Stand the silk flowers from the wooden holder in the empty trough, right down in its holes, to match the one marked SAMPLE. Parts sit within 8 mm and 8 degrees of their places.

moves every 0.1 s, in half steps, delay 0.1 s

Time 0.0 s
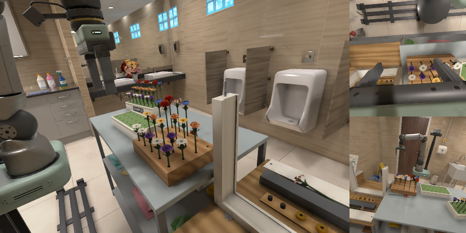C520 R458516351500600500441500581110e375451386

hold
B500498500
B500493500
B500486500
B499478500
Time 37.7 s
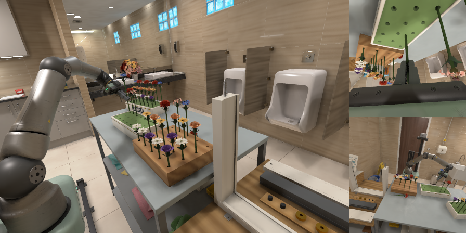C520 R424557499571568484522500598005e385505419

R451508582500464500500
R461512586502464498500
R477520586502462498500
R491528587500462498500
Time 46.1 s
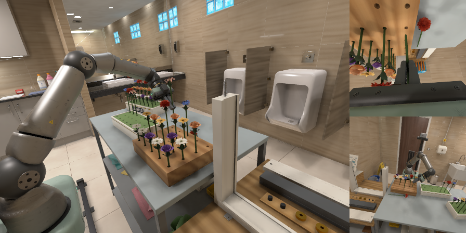C520 R493562449552567448571500570005e415499406

R474480528500464500500
R474480530500466502500
R471480533502466502500
R469484535502464500500
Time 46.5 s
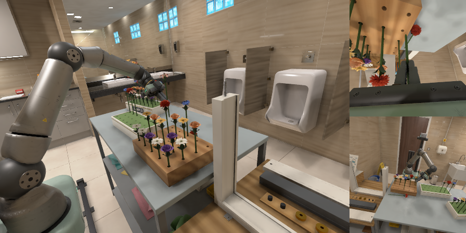C520 R487558456564568464549500587005e409492401

R463484539500464500500
R450488552500464500500
R443494561500464500500
R437504566500466500500
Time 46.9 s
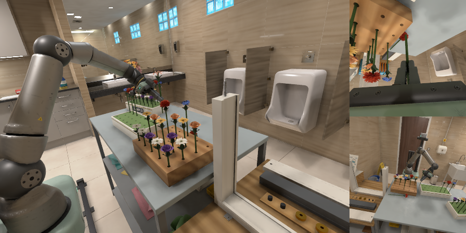C520 R477555467571568483523500597005e403488397

R437514566500466500500
R439520563500464500500
R439524559500464500500
R443528557502464500500
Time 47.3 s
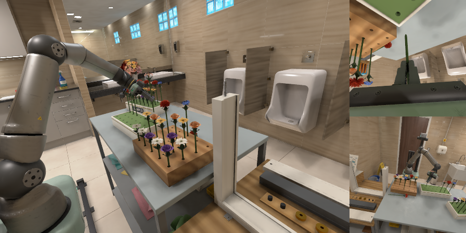C520 R463559481574568502497500600005e399488398

R443532557502464500500e494502504
R444534555500464500500e497504508
R448538551500468500500e495506510
R461536535502476500500
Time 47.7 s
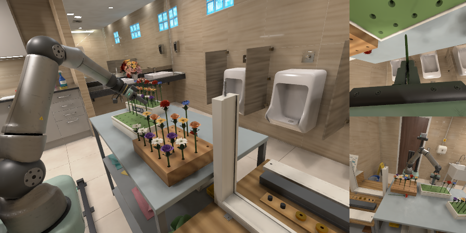C520 R451567494571567522470500596005e398489400

R478530520500486500500
R493516509500494500500
hold
hold
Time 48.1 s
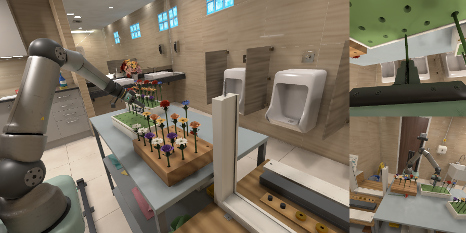C520 R448571496569567527464500593005e397489401

hold
R500512498
R500524498
R500536500
